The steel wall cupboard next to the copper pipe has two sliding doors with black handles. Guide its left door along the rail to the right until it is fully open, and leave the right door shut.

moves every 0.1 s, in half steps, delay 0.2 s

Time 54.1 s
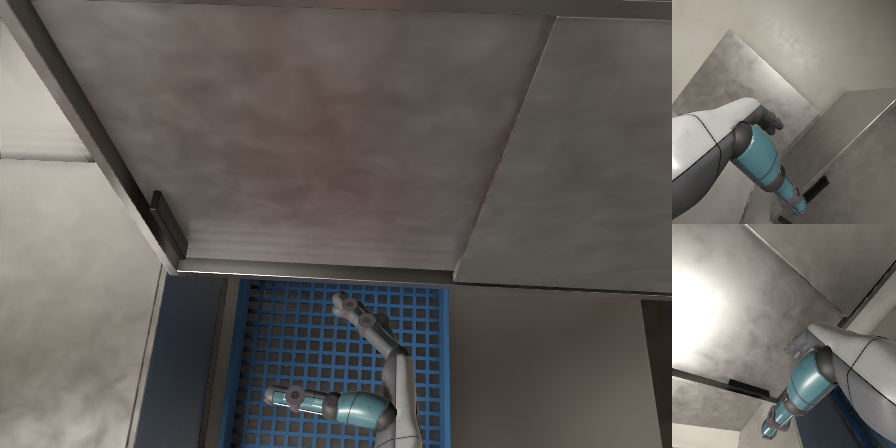C564 R488689301415512551553522582119t521486652i530630654m506630655e547788230 L383673313584517551548520414119t521513652i530370654m506370654e267748254

hold
R491500500499504498500t500503501i500497501m500496500
R479500503494512494500t500507501i500493501m500493500
R460498506492520490500t500510501i500490501m500490500
R445498512489526488500t500511500i500489500m500489500
R433500514488530486500t500510500i500490500m500489500
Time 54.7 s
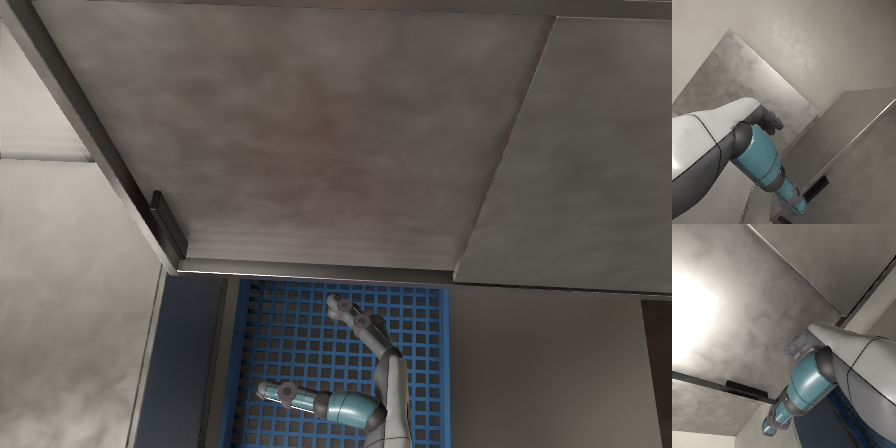C564 R486690302418516555558522579113t521491653i530624655m506625654e547786230 L383673313584517551548520414119t521513652i530370654m506370654e267748254

R429498516487532484500t500510500i500490500m500489500e485408531
R426500520487530484500t500511500i500490500m500489500e492394518
R429500521488530486500t500512500i500489500m500489500e489386513
R432502521488530486500t500512500i500489500m500489500e474386519
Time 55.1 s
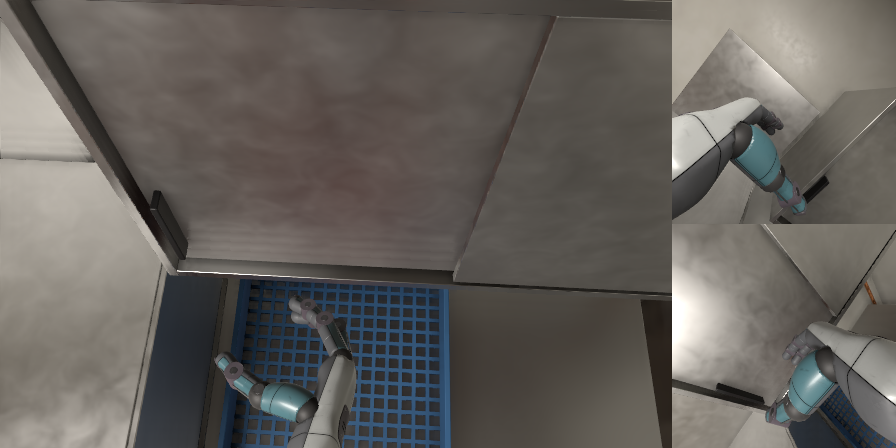C564 R472690306434529570575522562087t521504653i530611655m506612654e545770236 L383673313584517551548520414119t521513652i530370654m506370654e267748254

R431502524487530484500t500511500i500489500m500489500e462388526
R433504528488528486500t500510500i500489500m500488500e454394525
R438506527489526488500t500509500i500489500m500488500e457400517
R445506528489524488500t500509500i500489500m500488500e462388498
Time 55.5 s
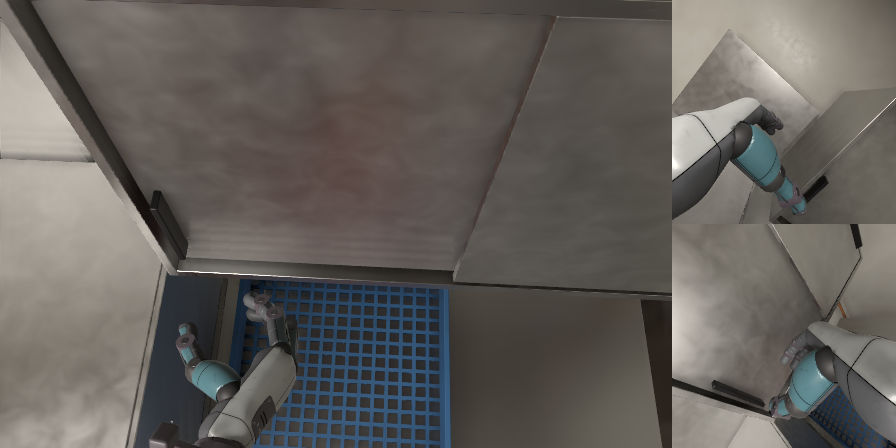C564 R458691311454541579589518542059t521518653i530597655m506598655e540747240 L383672313584517551548520414119t521513652i530370654m506370654e267748254

R450506530489524488500t500509500i500489500m500489500e462376484
R451508531489524488500t500509500i500489500m500489500e449372482
R449510540489526488500t500510500i500494500m500495500e436372483
R450512550488528486500t500506500e418378488 Le499498498
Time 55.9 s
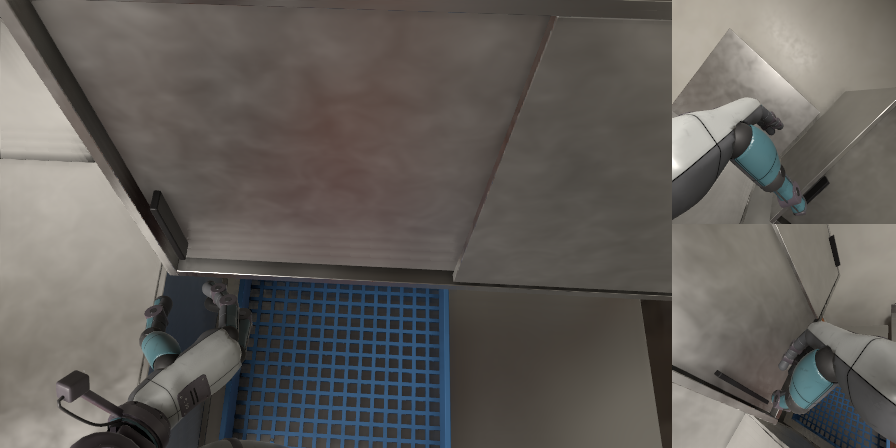C564 R448692317473550582596512524034t521529653i530584655m506583655e531723241 L383673313584517551548520414119t521513652i530370654m506370654e267748254

R459516554488528486500t501509498i500492498m500496499e411392492
R472520552487528489500t500499500i500498500m500498500e415418499
R485514540491522491500t500502500i500499500m500498500e430438497
R495514528493514492500t500505499i500497499m500498499e455468502
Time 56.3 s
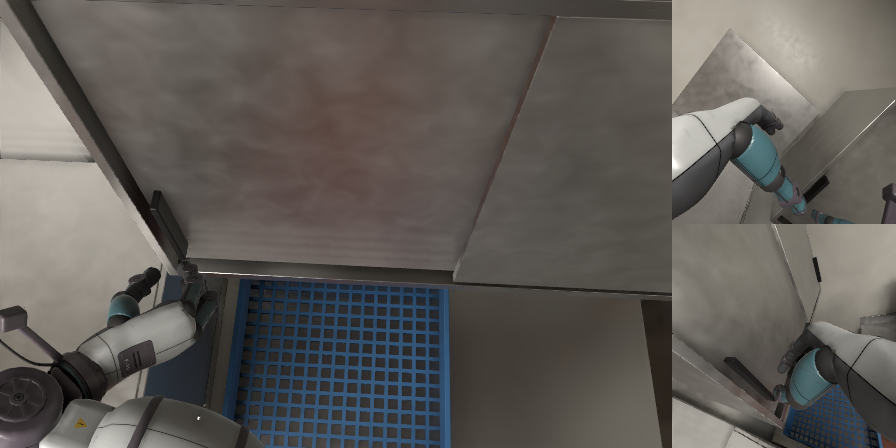C564 R439695327495558581600504503018t522538653i530576654m506578654e515698239 L383673313584517551548520414119t521513652i530370654m506370654e267748254

R501504513t500499500i500501500m500499500e477482499
Rt499501500m500500501
Rt500507499i500496499m500498500
R499502498498500501500t501517495i500489496m500495497
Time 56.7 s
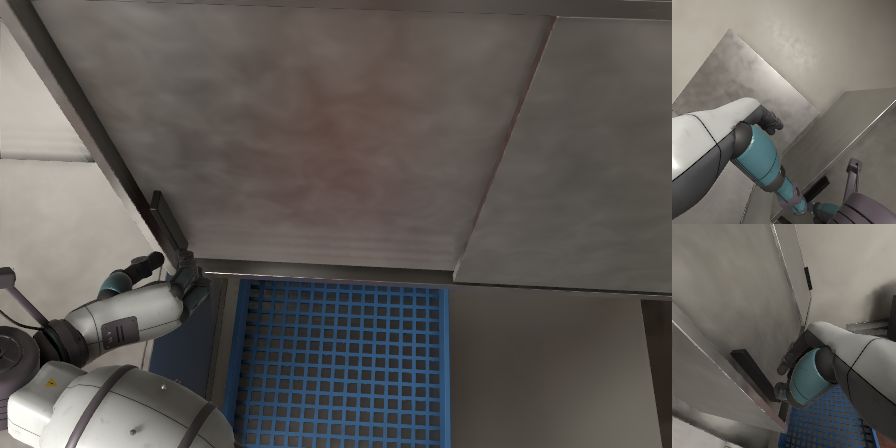C564 R439698332505561579600500493016t522539652i530575654m506576654e504690238 L383673313584517551548520414119t521513652i530370654m506370654e267748254

R498502501t500499501i500501501m500501500
Ri500506502
R500502504t499486503i500512503m500508502
R500504509i500507500e496490493
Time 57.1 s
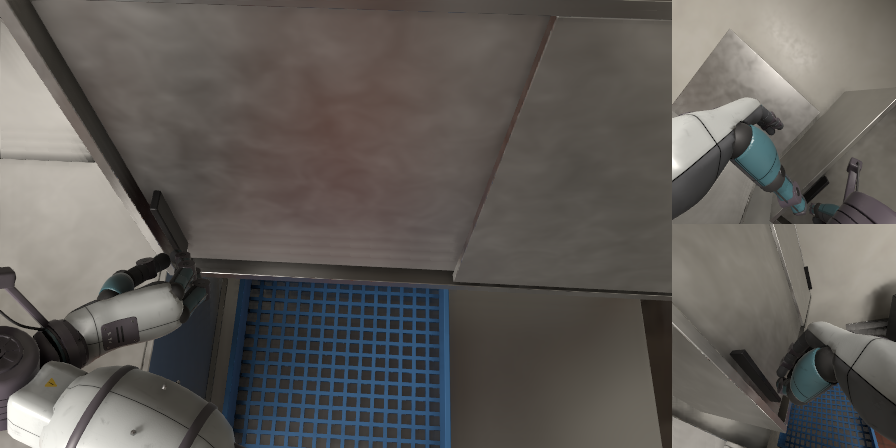C564 R438698332505562578600500494006t522547651i530571653m506574653e504689238 L383673313584517551548520414119t521513652i530370654m506370654e267748254

R501506511m500503500e496486489
R500504509e496486489
R500504509e494492497
R499500507e495494498
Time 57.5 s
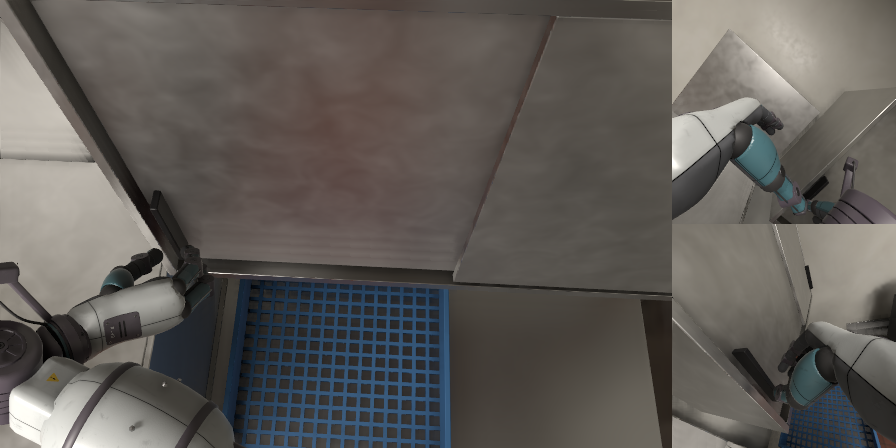C564 R439698334505562579600500494024t521536653i530580654m506581655e503688237 L383673313584517551548520414119t521513652i530370654m506370654e267748254

R500504504
hold
hold
hold
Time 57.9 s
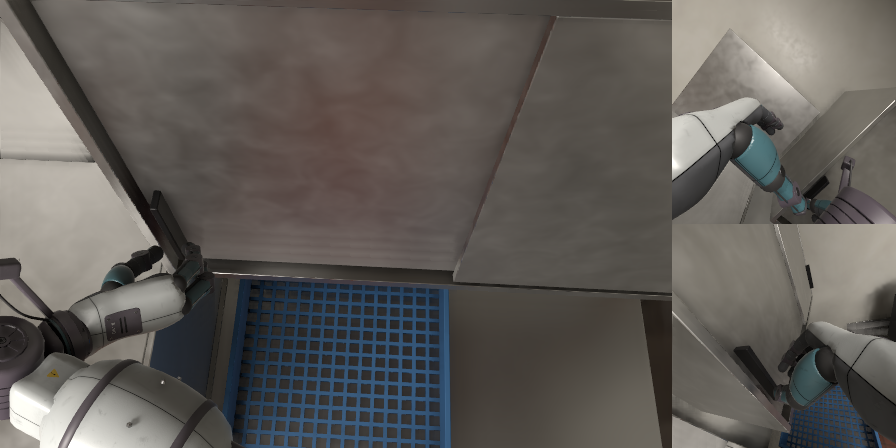C564 R439699335505562578600500494024t521536653i530581654m506581655e503687237 L383673313584517551548520414119t521513652i530370654m506370654e267748254

R501500515
R502502529
R502504529
R503504521
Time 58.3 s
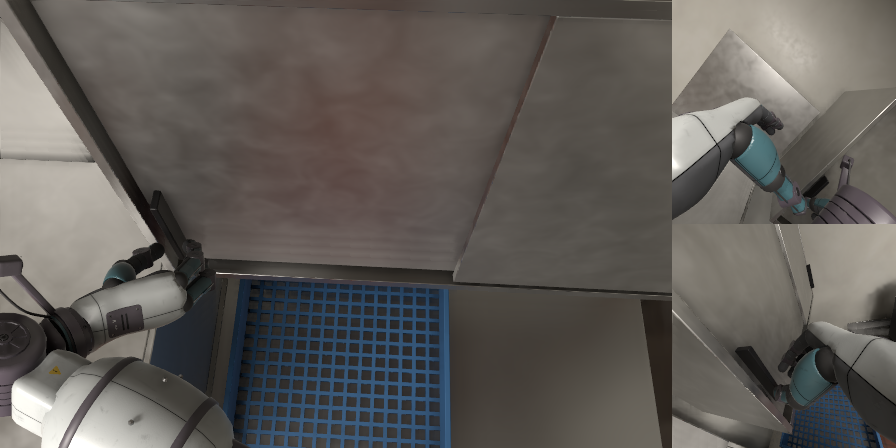C564 R439699337505562578600500494024t521536653i530581654m506581655e502687237 L383672313584517551548520414119t521513652i530370654m506370654e267748254

R501500511
hold
Rt501498501
hold
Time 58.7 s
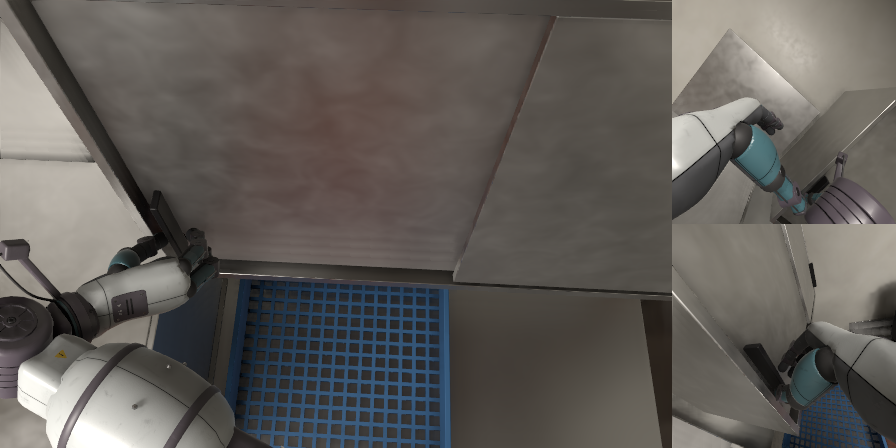C564 R439700341505562578600500494024t520537653i530581654m506581655e501688239 L383673313584517551548520414119t521513652i530370654m506370654e267748254

hold
hold
R499500503t501500500i500498500m500496500
R502500504i500496500m500495500
R507500505m500495500
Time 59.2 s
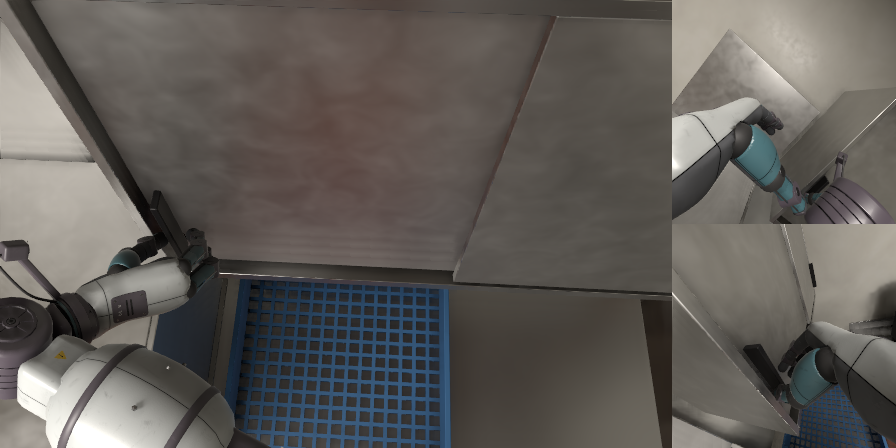C564 R439700341505562578600500494024t521536653i530581654m506581655e501688239 L383673313584517551548520414119t521513652i530370654m506370654e267748254

R515500506i500496500m500494500
R525502504i500496500m500495500e516502491
R538502502i500496501m500494500e526504486
R559502499i500496500m500494500e540508481
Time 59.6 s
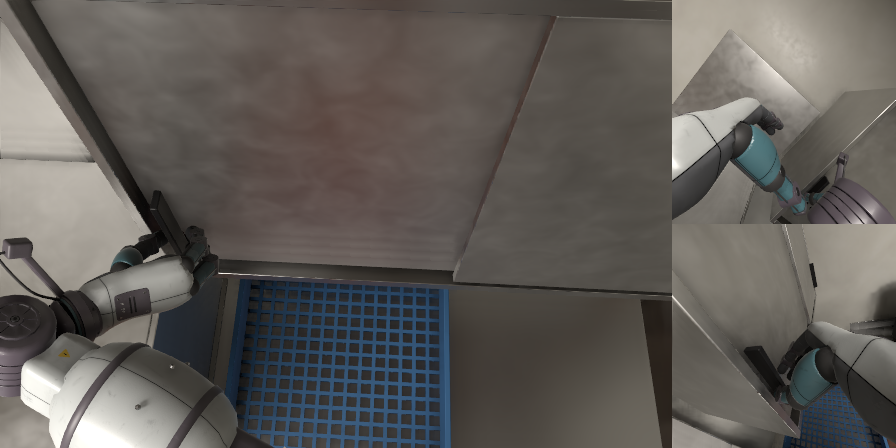C564 R440699341505562579600500494021t520533654i530576654m506574655e502689239 L383673313584517551548520414119t521513652i530370654m506370654e267748254

R579502498i500495500m500494500e548510476
R599502498503504501500t501509499i500494500m500495500e562516468
R610504497503506501500i500495500e564520467
R612504496502508499500i500494500e565522464
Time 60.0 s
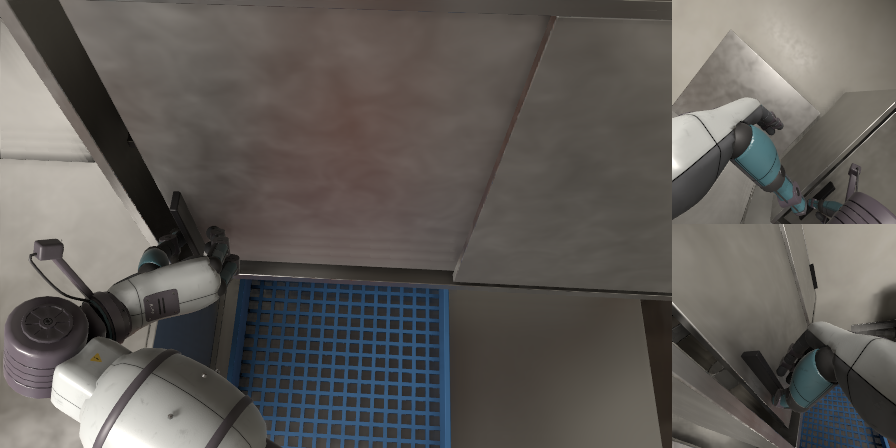C564 R451699341505562579600500494022t520526655i530571655m506567655e509690235 L382672313584517551548520414119t521513652i530370654m506370654e267748254

R610504497502508499500t502515498i500498499m500499499e560522465
R607504496502508499500t503521496i500495497m500497498e558522464
R609506495504510500500t503528494i500493496m500495497e554524466
R610504497504510500500t503526494i500493497e551524465
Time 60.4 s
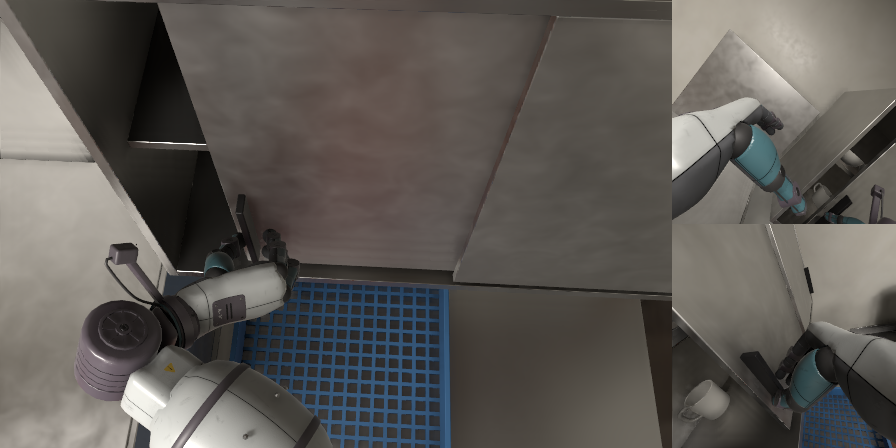C564 R472699340508560580600500490018t519526655i530565654m506564654e522694228 L383673313584517551548520414119t521513652i530370654m506370654e267748254

R612504496504510500500t503523494i500494498m500496499e549524464
R613502493502510499500m501496499e545524466
R610502492502510499500e544524464
R609504495504508498500i499495498e543524463
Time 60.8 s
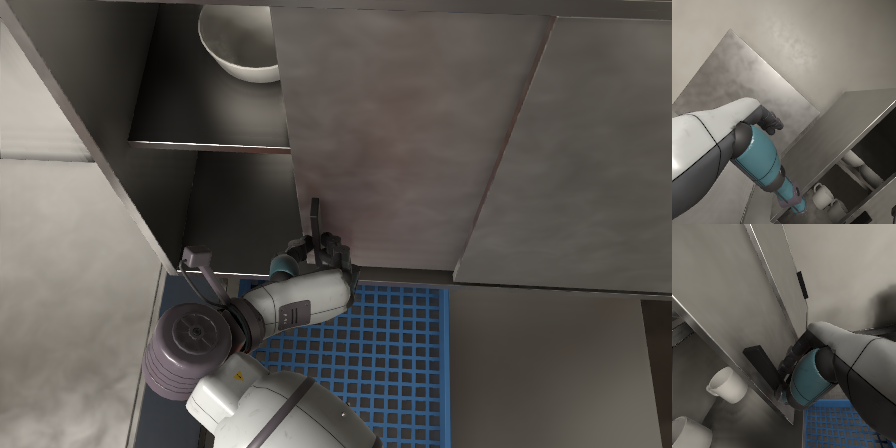C564 R492699338513558581599500484005t520536653i530561652m506561653e532699221 L383673313584517551548520414119t521513652i530370654m506370654e267748254

R606504494504508500500m500496498
R602504494
R591504496
R576504497502504499500e525518475
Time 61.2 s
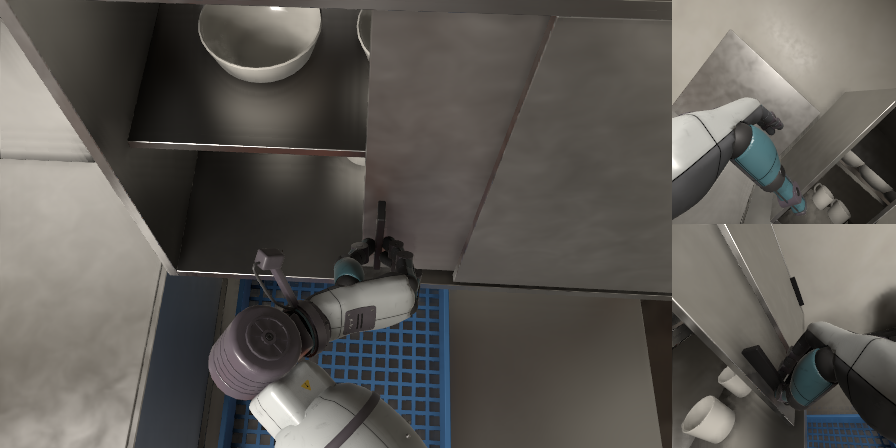C564 R512699337517556581598500480005t520536653i529561652m506561653e541704214 L382673313584517551548520414119t521513652i530370654m506370654e267748254

R561504499e518512479
R545502498
R536504499
R528502501
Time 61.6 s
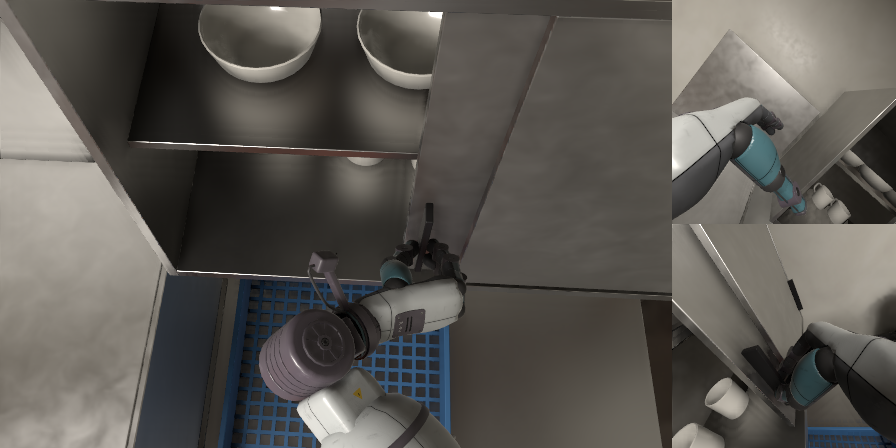C564 R526699336518556581598500479005t520536653i529561652m506561653e547708208 L383673313584517551548520414119t521513652i530370654m506370654e267748254

R525504500
hold
hold
R510502501
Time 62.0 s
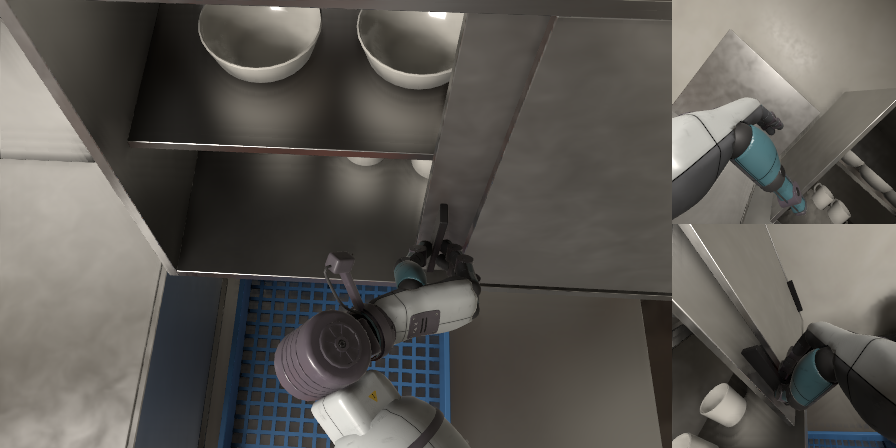C564 R529699336518556581598500479005t520536653i529561652m506561653e548710207 L383673313584517551548520414119t521513652i530370654m506370654e267748254

hold
R509502500t503514497i500496498
R504502495t501505499i500499499m500499499
R501500486t500499500i500501500m500501500
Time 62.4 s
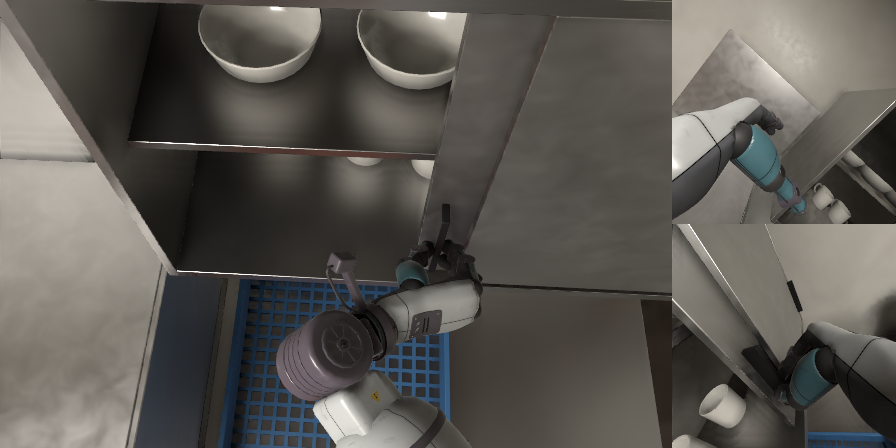C564 R529699336518556581598500479005t520536653i529561652m506562653e549710207 L383673313584517551548520414119t521513652i530370654m506370654e267748254

R500496470
R497492454500498500500i500501500m500502500e516504471
R495486432500492500500t500500499i500501500m500502500e527508449
R496482418500484500500t500498500i500508501m500507501e537524439
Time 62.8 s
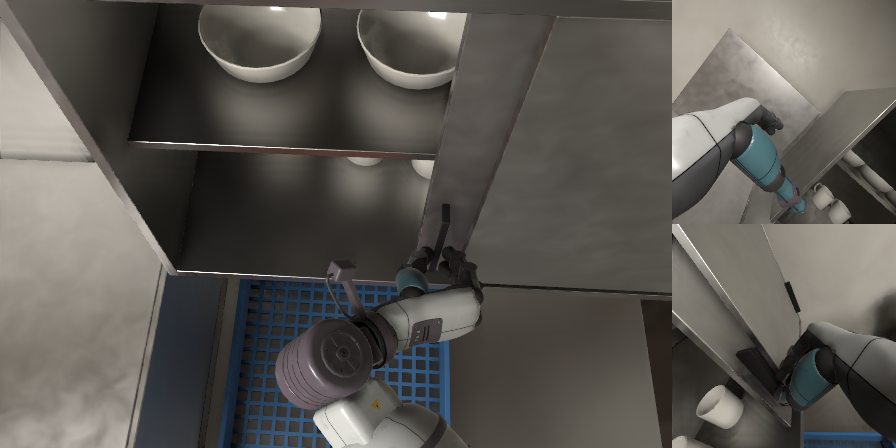C564 R529699332518556581598500478008t520534653i529562652m506562653e550711205 L383673313584517551548520414119t521513652i530370654m506370654e267748254

R497482412498480501500t501496500i500514502m500514501e545548441
R500484418498478501500t501494500i500517502m500515501e543554445
R501486436498480501500t501491500i500516501m500516500e534552458
R501490452498484501500t501490500i500514500m500515500e525546475
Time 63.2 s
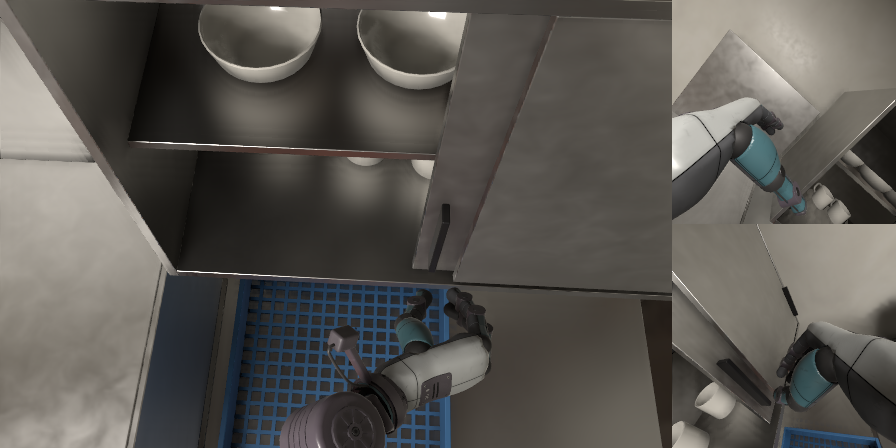C564 R528695315509556583599500489019t520532653i529572654m506572654e557716194 L383672312584517551548520414119t521513652i530370654m506370654e266748254

R498494476498490501500t501489500i500513500m500514500
R498496492500496500500t500489500i500512500m500513500
Rt500489500i500512500m500512500
Rt500488500i500512500m500511500
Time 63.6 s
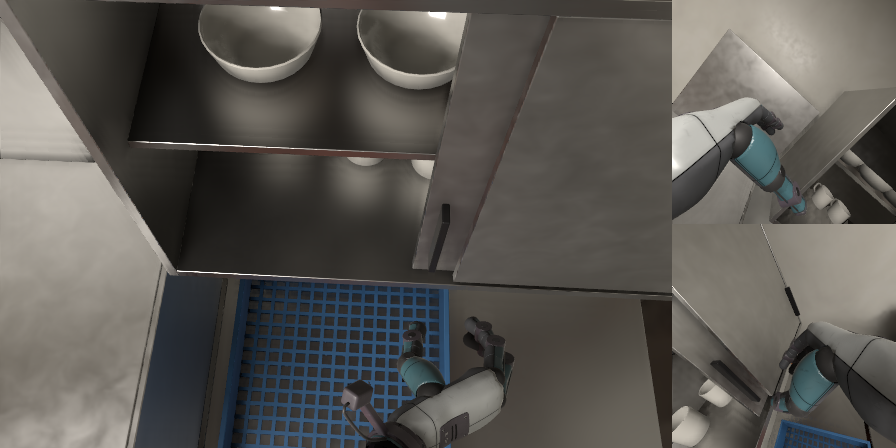C564 R528693307501556583600500499049t521520653i529590654m506590654e562724188 L383672313584517551548520414119t521513652i530370654m506370654e267748254

Rt500488500i500512500m500511500
Rt500488500i500511500m500511500
Rt500489500i500511500m500511500
R499500503t500489500i500511500m500511500
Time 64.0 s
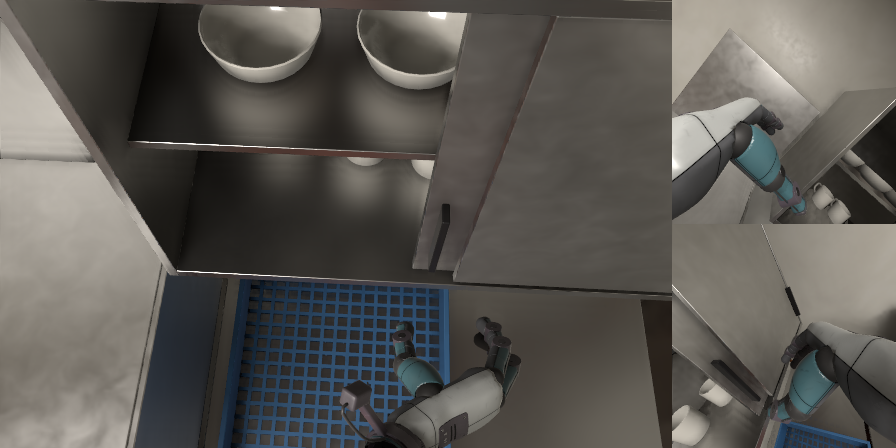C564 R528693307501556583600500499078t521506653i529605654m506604654e562725188 L383673313584517551548520414119t521513652i530370654m506370654e267748254

Rt500489499i500511500m500511500
Rt500489499i500511500m500511500
Ri500509500m500511500
Ri500506500m500510500
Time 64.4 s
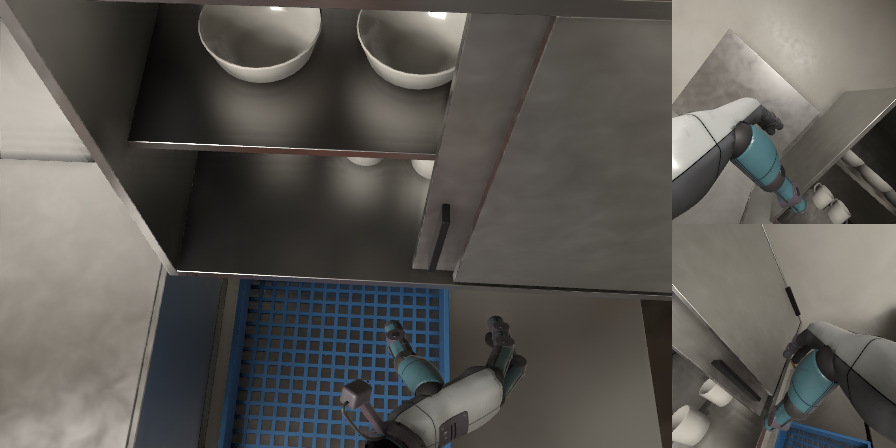C564 R528693307501556583600500499105t521492653i530619654m506618654e562724188 L383673313584517551548520414119t521513652i530370654m506370654e267748254

Ri500506499m500507500
hold
hold
hold
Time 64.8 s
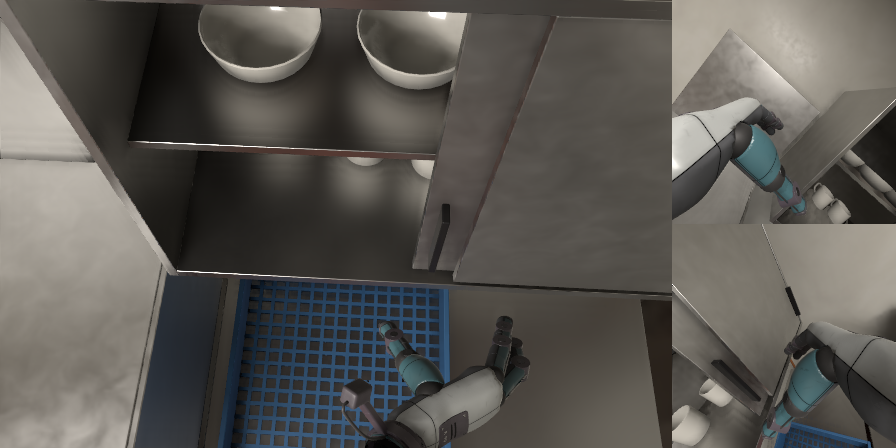C564 R528693307501556583600500499119t521487652i530629654m506630654e562724188 L383673313584517551548520414119t521513652i530370654m506370654e267748254

hold
hold
hold
hold
hold
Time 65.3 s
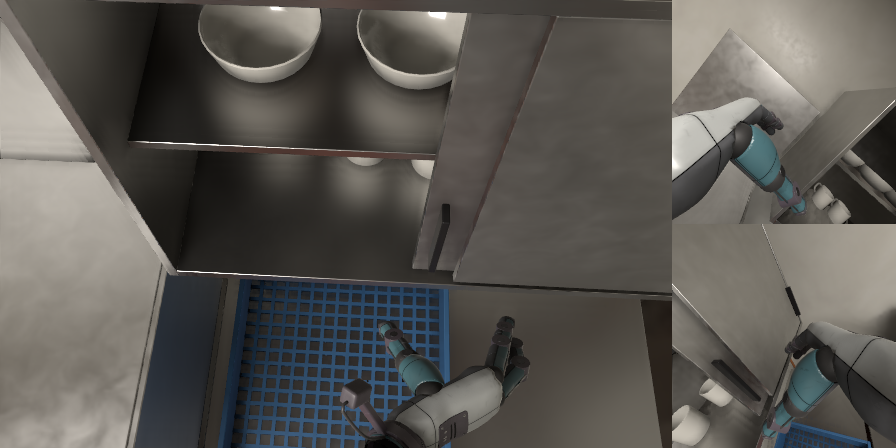C564 R528693307501556583600500499119t521487652i530630653m506630654e562724188 L383673313584517551548520414119t521513652i530370654m506370654e267748254

hold
hold
hold
hold
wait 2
